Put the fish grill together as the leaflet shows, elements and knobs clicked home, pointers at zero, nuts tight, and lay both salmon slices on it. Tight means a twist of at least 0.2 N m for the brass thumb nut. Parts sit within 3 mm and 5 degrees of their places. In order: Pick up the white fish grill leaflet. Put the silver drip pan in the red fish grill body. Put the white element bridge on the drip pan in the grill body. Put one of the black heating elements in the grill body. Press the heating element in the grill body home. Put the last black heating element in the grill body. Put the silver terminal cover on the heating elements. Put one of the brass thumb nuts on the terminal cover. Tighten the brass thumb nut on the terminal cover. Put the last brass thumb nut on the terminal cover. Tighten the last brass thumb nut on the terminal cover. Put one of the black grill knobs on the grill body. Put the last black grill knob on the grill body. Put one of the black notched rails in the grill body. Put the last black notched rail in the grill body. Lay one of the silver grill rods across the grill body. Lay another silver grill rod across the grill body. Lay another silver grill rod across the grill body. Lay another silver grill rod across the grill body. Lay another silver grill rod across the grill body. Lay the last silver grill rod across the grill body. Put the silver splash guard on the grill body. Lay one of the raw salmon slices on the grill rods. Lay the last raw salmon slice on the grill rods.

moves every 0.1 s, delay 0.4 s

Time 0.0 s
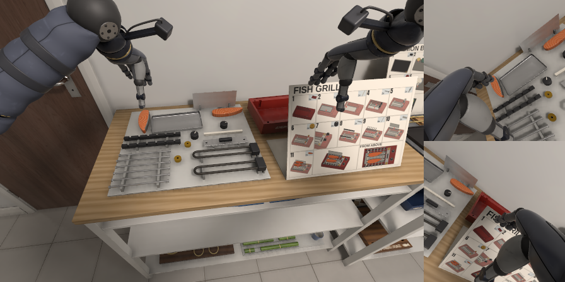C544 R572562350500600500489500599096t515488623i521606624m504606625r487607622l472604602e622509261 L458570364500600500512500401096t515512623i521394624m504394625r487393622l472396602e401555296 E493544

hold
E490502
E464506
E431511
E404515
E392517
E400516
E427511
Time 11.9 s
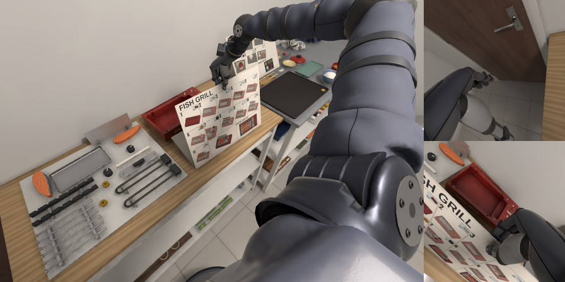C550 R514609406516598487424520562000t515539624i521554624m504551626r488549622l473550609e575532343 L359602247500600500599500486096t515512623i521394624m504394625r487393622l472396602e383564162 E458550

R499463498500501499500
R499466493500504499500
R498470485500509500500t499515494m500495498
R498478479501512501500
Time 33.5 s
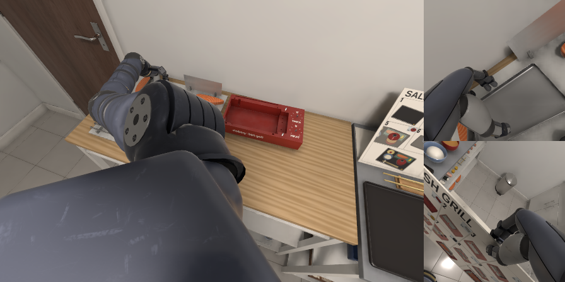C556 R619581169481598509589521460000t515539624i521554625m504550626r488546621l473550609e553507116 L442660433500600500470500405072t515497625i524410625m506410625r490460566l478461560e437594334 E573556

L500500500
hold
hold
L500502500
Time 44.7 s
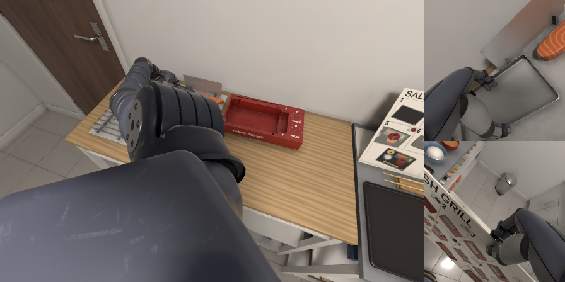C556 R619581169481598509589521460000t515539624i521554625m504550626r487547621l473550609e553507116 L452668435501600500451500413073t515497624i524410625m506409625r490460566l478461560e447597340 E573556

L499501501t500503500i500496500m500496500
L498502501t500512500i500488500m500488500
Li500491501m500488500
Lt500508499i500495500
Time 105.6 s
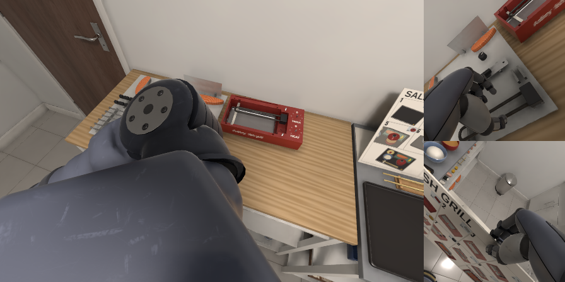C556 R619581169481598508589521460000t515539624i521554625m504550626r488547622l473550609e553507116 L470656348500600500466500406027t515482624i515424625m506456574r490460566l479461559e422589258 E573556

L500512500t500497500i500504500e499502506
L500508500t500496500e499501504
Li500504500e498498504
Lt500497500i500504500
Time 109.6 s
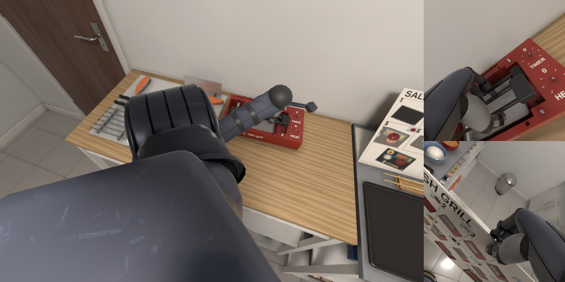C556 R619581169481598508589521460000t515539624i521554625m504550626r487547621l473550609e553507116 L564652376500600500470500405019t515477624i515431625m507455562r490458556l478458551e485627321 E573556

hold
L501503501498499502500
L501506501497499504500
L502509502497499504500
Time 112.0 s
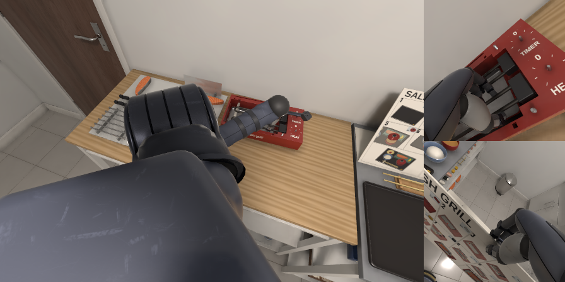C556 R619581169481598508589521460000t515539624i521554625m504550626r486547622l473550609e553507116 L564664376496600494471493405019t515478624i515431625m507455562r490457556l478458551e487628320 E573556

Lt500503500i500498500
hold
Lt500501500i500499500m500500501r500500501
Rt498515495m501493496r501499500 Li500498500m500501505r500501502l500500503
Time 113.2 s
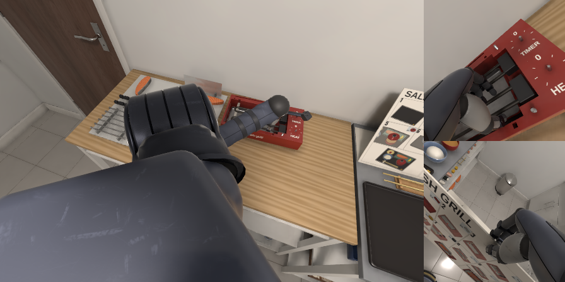C556 R619581169481598509589521460000t515539625i521554625m504550626r487547622l473550609e553507116 L564664376496600494471493405024t515481625i515427625m507457572r490459561l479461556e487628320 E573556

L503482499501500499500t500494500
L508484497i500505500
L513491495502500499500t500495500i500505500
L518497494502500498500t500496500i500505500
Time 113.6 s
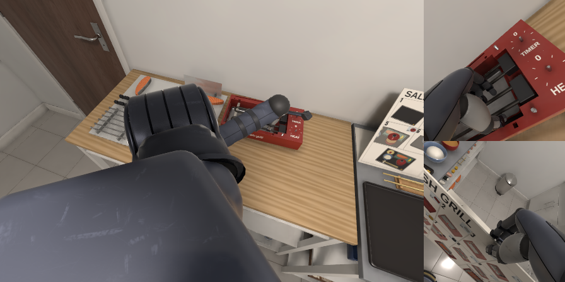C556 R619581169481598509589521460000t515539625i521554625m504550626r487547622l473550609e553507116 L564663376496600494471493405024t515481625i515426625m507457574r490461564l478461559e488628321 E573556

L519500493502500498500t500496500i500505500
L518501493502500498500t500495500i500505500
L515502494502500499500i501505500
L513502495502501499500t500495500i501505500
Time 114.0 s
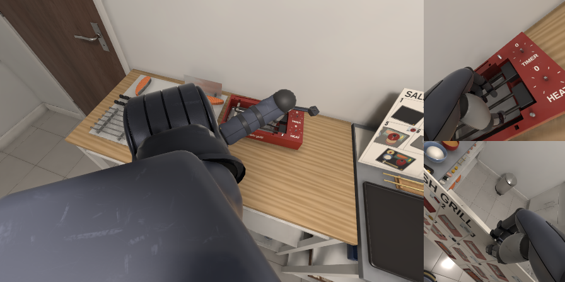C556 R619581169481598509589521460000t515539625i521554625m504550626r487547622l473550609e553507116 L569656375497600496471496404014t515474625i515433625m507457574r490460566l478461559e492628321 E573556

L507502498t500495500i501505500
L502501499t500495500i500505500
Lt500495500i500505500
Lt499495500i500505500
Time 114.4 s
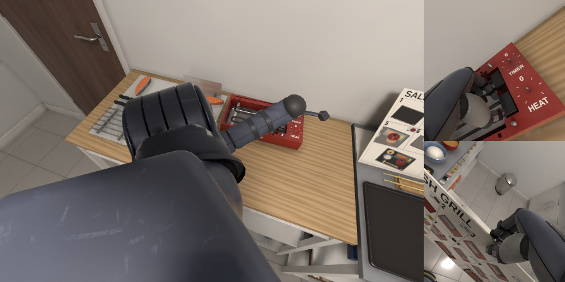C556 R619581169481598509589521460000t515539625i521554625m504550626r487547622l473550609e553507116 L576657372499600499471499404007t515469625i515438625m507457574r490460566l478461559e496628320 E573556

Lt500495500i501505500
L499503501
L499505501t500494498i501507498m500500499r500500499
L500506500t501488495i502513495m500500497r500500497l501500498
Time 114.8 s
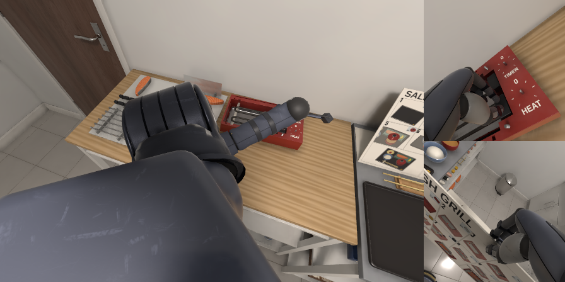C556 R619581169481598508589521460000t515539625i521554625m504550626r487547622l473550609e553507116 L578657372500600500470500405000t515463625i516444626m507457574r490460566l478461559e497628319 E573556

L500505500t501488495
L500505500t501495499i501505499m500500497r500500497l501499497
L499507500t501489497i501510497m500500497r500500497
L499509500t502483494i503516493m500500497l500500498
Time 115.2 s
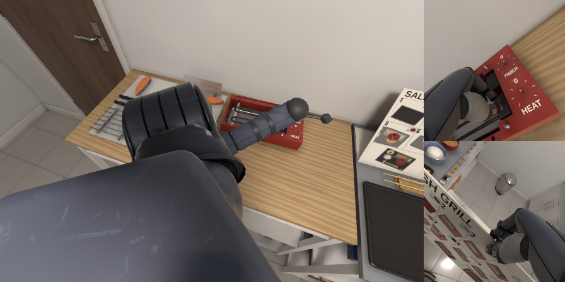C556 R619581169481598509589521460000t515539625i521554625m504550626r487547622l473550609e553507116 L578658372500600500470500405000t515459625i517448626m507457574r490460566l478461559e497629319 E573556

L499512500t502482493i503518492m500500497r500500497l500500498
L499514501m500500497l500500498
L499516501m500500497r500499497l500499498
L501502502500500500500m500500497l500499498
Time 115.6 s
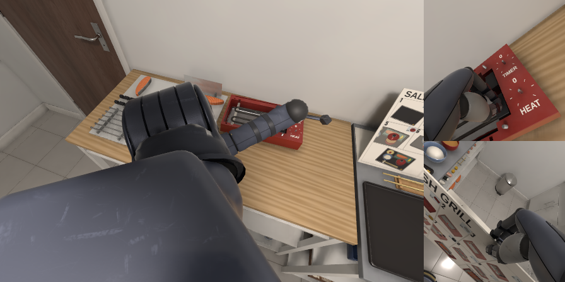C556 R619581169481598509589521460000t515539625i521554625m504550626r487547622l473550609e554507117 L578659372501600500470501405000t514459624i517449626m507457570r490460562l479460556e497629319 E573556

L500502502499500501500m500500497r500499498l500499498
Lm500499498r500499498l500499498
Rt499515494m501494497r501498499
Lm500499499r500499499
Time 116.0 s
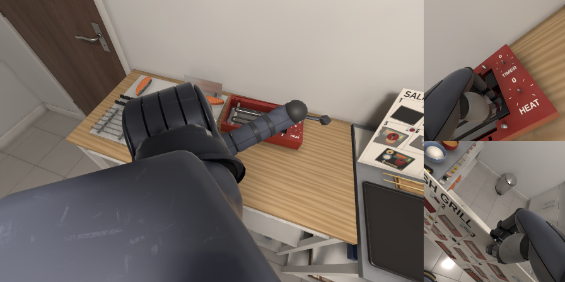C556 R619581169481598509589521460000t515539625i521554625m504550626r487547622l473550609e554507118 L579660373501600501470501405000t514458624i519449626m507457566r490459559l478459553e498629320 E573556

Lm500499499r499499499
L499501500
L498493500500500501500
L498485500r500499500
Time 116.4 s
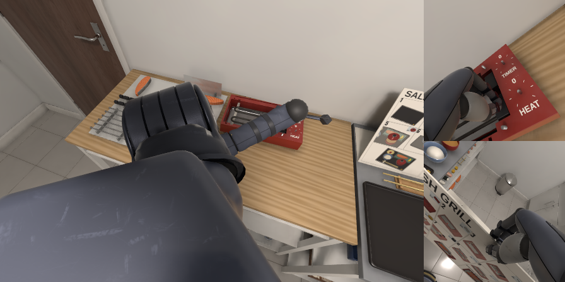C556 R619581169481598509589521460000t515539625i521554625m504550626r487547622l473550609e553507116 L578659372501600500470500405000t514458624i519449625m507456564r490458557l478458551e497629319 E573556

L500486500t503483493
L500494500
hold
hold
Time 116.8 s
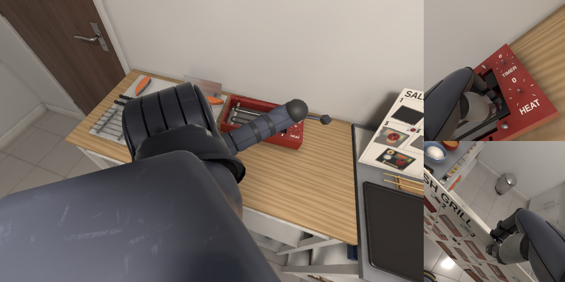C556 R619581169481598508589521460000t515539625i521554625m505550626r488547622l473550609e553507116 L578659372500600500470500405000t514458624i519449625m507455563r490458556l478458551e497629319 E573556

L500495500
L499491500
L499493500t502492497i500509497m500499498r500499498l500499498
Lt501498499i499503499m500500499r500500499l500500499
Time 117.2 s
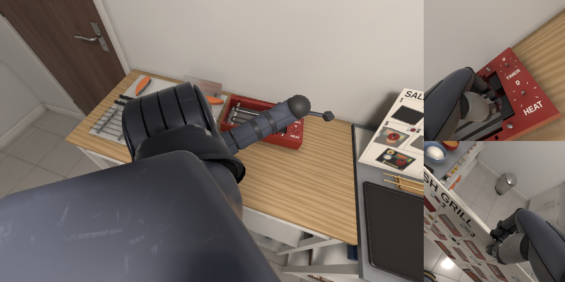C556 R619581169481598509589521460000t515539625i521554625m505550626r488547622l473550609e553507116 L578655372500600500470500405000t514458624i519449625m507455563r490457556l478458551e498628320 E573556

Lm500501502r500501502l501501502
Lt501497498i500503499m500502505r500502504l501502503
Lt501496498i501501499r500501502l500501501
L500500500t500502500i500492502m500501507r500500502l500500502
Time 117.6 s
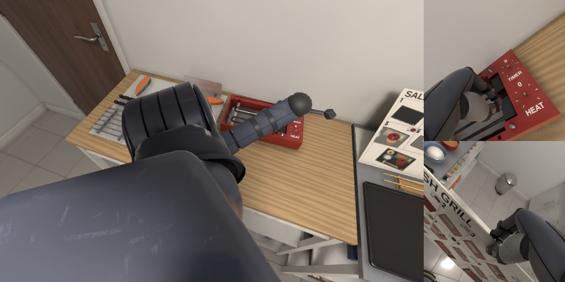C556 R619581169481598509589521460000t515539625i521554625m505550626r488547622l473550609e553507116 L578653372500600500470500405000t514458624i519449626m507455562r490457556l478458550e498628320 E573556

Lt500517503i500477504m499499525r500500502l501500502
Lt499535502i502457502m498481547r500501504l501500503
Lt501545499i505452497m499449551r500501505l500500503
Lt501535496i506467495m501446532r500499504l500500503
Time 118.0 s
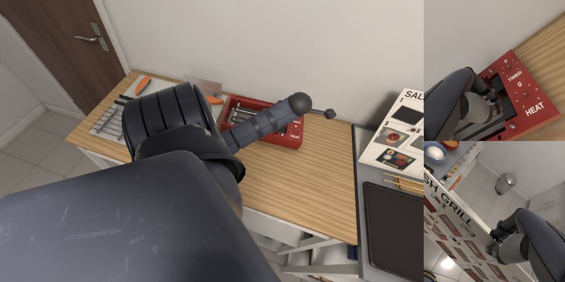C556 R619581169481598508589521460000t515539625i521554625m505550626r488547622l473550609e553507116 L578653372500600500470500405000t514461624i518450625m507456566r490458558l478459552e498628320 E573556

Lt501520496m502462510r500500502
Li502492497m501482500r500500502l500500502
Lm500489500
Lr500501501
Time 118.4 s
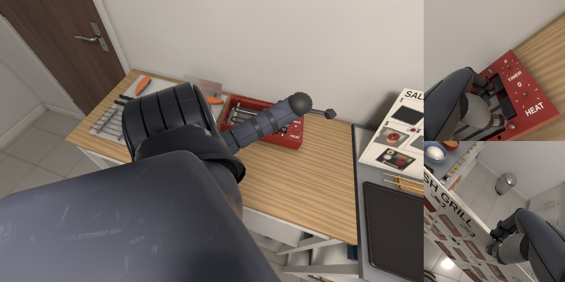C556 R619581169481598509589521460000t515539625i521554625m505550626r488547622l473550609e553507116 L578653372500600500470500405070t514500626i521405627m505425622r490459563l478459556e498628320 E573556

L499498500t500488501i500505500m500511500r500501501l501501502
L499494500t500483502i500510500m500512500
L496489501t500485501m500512500
L490486502t500488500i500504498m500512500
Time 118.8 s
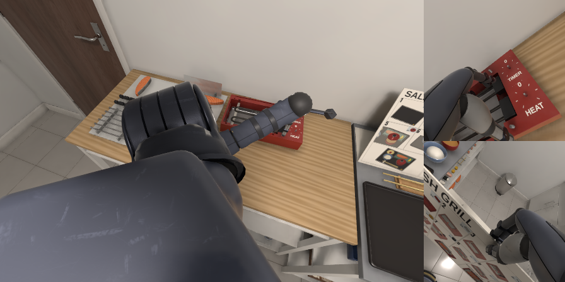C556 R619581169481598509589521460000t515539625i521554625m505550626r488547622l473550609e553507116 L578653372500600500470500405096t515512623i524398625m506397625r490459565l478459558e498628320 E573556

L479489503t500489500i500507499m500512500
L464496504t500488500i500511500m500512500
L453502505t500489500i500512500m500512500
L447504506500501500500t500491500i500512500m500512500
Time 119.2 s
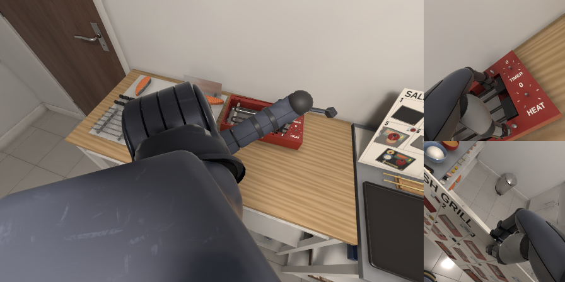C556 R619581169481598509589521460000t515539625i521554625m505550626r488547622l473550609e553507116 L577650372500600500470500405075t515497625i523408626m506406625r490460566l479460560e498628321 E573556

L445505506t500491500i500512500m500512500e448495492
L445505507t500491500i500512500m500505500
L445505507500501500500t500497500i500506500m500505500
L445506506t500496500i500505500
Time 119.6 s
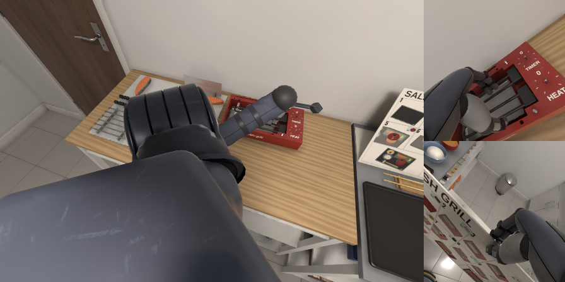C556 R619581169481598509589521460000t515539625i521554625m505550626r488547622l473550609e553507116 L563648373500600500470500405049t515484625i523419626m506422625r490460566l479461560e486628320 E573556

Rt500515494i499493497m500495497r500499499 L445505506t501496499i500502499m500504499l500500499
L445505506t500498500i500502500m500501500l500501500
L445505506500501500500
L445506506
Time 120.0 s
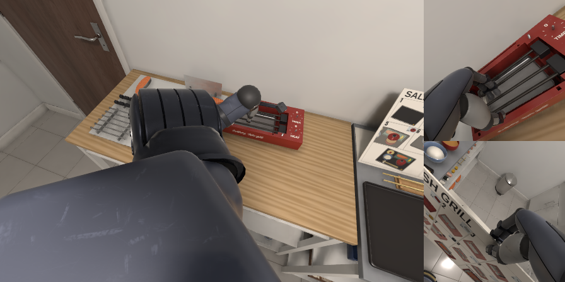C556 R619581169481598509589521460000t515539625i521554625m505550626r488547622l473550609e553507116 L535650376500600500468500405027t515474625i523432626m506433626r490460566l479461560e458624312 E573556

L445506506
L445506506
L445505506500501500500
L446505507e473474486
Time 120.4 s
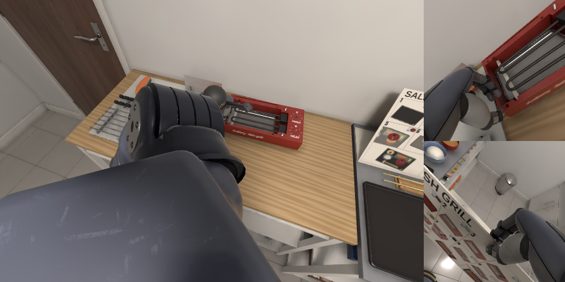C556 R619581169481598509589521460000t515539624i521554625m505550626r488547621l473550609e553507116 L514652379501600500467500405022t515472625i523434625m506435625r490460566l479461560e445619305 E573556

L453505506e481480488
L464504504e493493487
L478502502e501501490
L491501501e502503495
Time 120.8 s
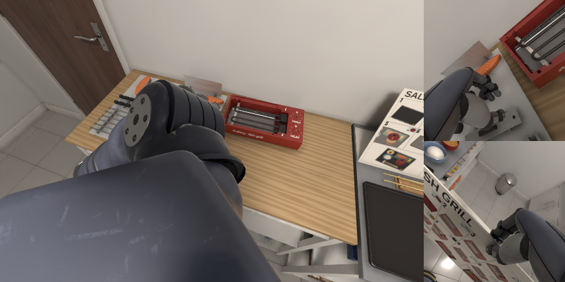C556 R619581169481598509589521460000t515539624i521554625m505550626r488547621l473550609e553507116 L490654381500600500466500406022t515472625i523435626m506435626r490460566l479461560e431610295 E573556

hold
hold
hold
L500510500
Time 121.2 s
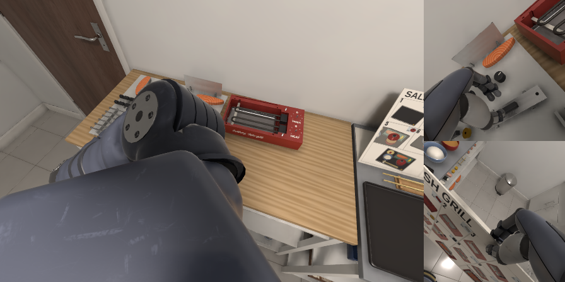C556 R619581169481598509589521460000t515539624i521554625m505550626r488547621l473550609e554507116 L474656383501600500466500406022t515472625i523435626m506435626r490460566l479461560e427605290 E573556

L501519500
L501521500500500501500
L500519500
L500517500
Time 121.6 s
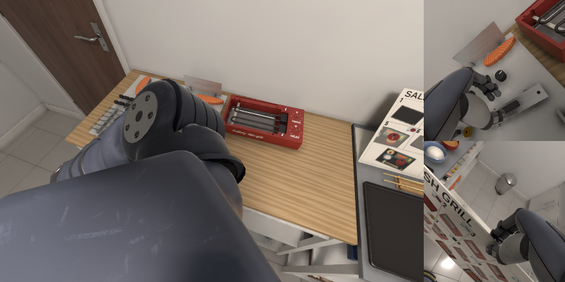C556 R619581169481598509589521460000t515539624i521554625m505550626r488547621l473550609e553507116 L473656383500600500466500406022t515472625i523435626m506435626r490460566l479461560e427605290 E573556

L500513500t500495500i500505500m500505500
L499507500t500494500i500506500
L499502500t500494500i500506500m500506500
L500501500t500494500i500506500m500506500
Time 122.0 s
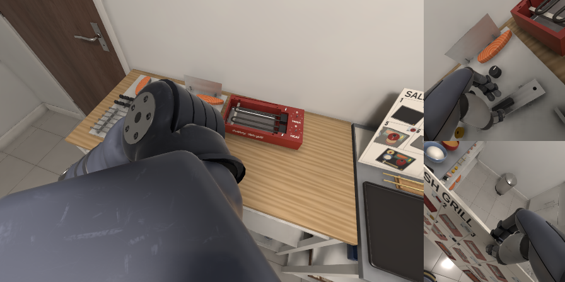C556 R619581169481598509589521460000t515539624i521554625m505550626r488547621l473550609e553507116 L473664383500600500466500406022t515472625i523435626m506435626r490460566l479461560e429608290 E573556

Lt500494500i500506500m500506500
Lt500497499i500502499m500502499
Lt501491497i499504498m500503498r500500499l500499499
Lt502486494i499506497m500505496r500500497l501500497
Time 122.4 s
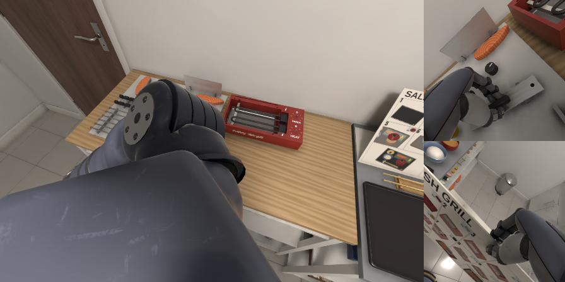C556 R619581169481598509589521460000t515539624i521554625m505550626r488547621l473550609e553507116 L473668383500600500466500406012t515467625i524440626m506440626r490460566l479461560e430609289 E573556

Lt502484494i499507497m500507496l501500497
Li499508498m499508497r500500497l501500497
Li498508497r500500497l501500497
L500498500r500500497
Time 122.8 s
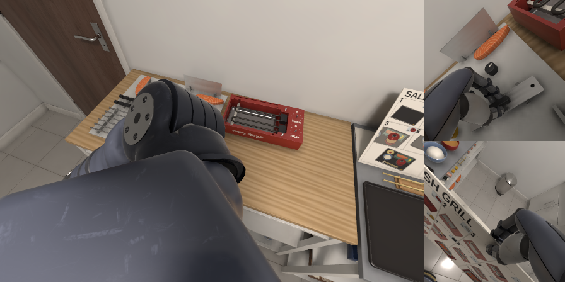C556 R619581169481598509589521460000t515539624i521554625m505550626r488547621l473550609e553507116 L473668383500600500466500406009t515465625i524442626m506442626r490460566l479461560e431609289 E573556

L500495500i498508497r500500497l500500498
L500491500
L500485501r500499497l500499498
Rt499514495i500492497m500494497r499500500 L501479501
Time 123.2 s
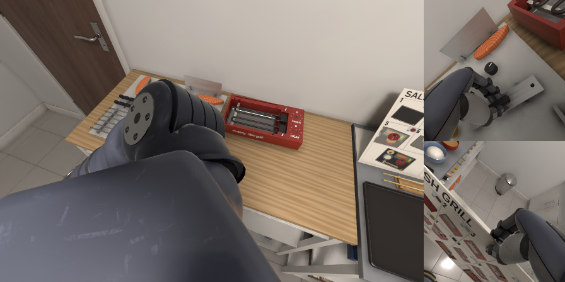C556 R619581169481598509589521460000t515539624i521554625m505550626r488547621l473550609e553507116 L473668383500600500466500406007t515464624i524443626m506442626r490460561l479461555e431609289 E573556

L509471504499497500500
L518468509499492500500r499499499l500499499
L530477515500487500500
L539489519500484500500
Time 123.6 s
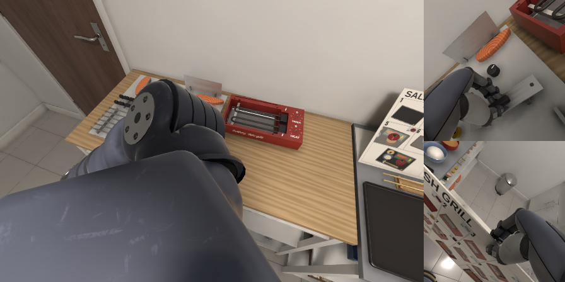C556 R619581169481598508589521460000t515539624i521554625m505550626r488547621l473550609e553507116 L474665383500600500466500406007t515464624i524442626m506442626r491460559l479461553e430608289 E573556

L543496521500482500500r500499499l500499499
L543499520500482500500
L543499517500482500500
L543498515500482501500r500499499
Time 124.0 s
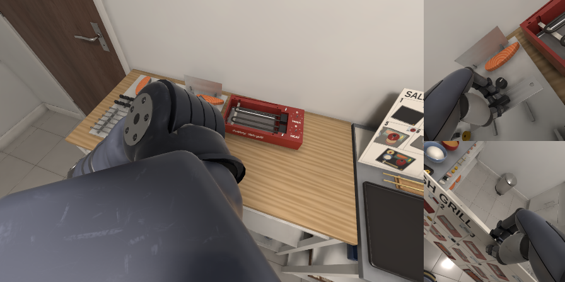C556 R619581169481598509589521460000t515539624i522554625m504550626r486548622l473550609e554507116 L481653387500600500477500403007t515464624i524442626m506442626r490459557l479459552e433611296 E573556

L543497513500482501500
L543498511500482500500
L542498509500482500500
L542498507501482500500
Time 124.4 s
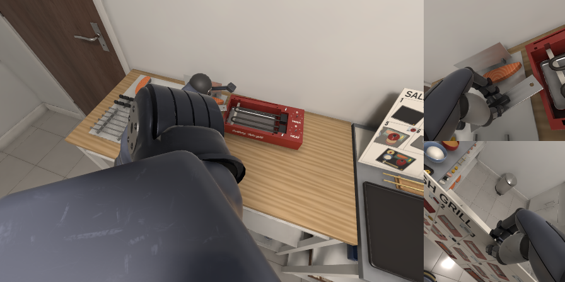C556 R619581169481598508589521460000t515539624i522554625m504550626r486548621l473550609e553507116 L500652395500600499505499400007t515464624i524442626m506442626r490458556l478458551e452622309 E573556

L542498505501482500500e549498517
L542497502500482500500
L542496499500482500500
Rt498515495r501499500 L542497496500482500500
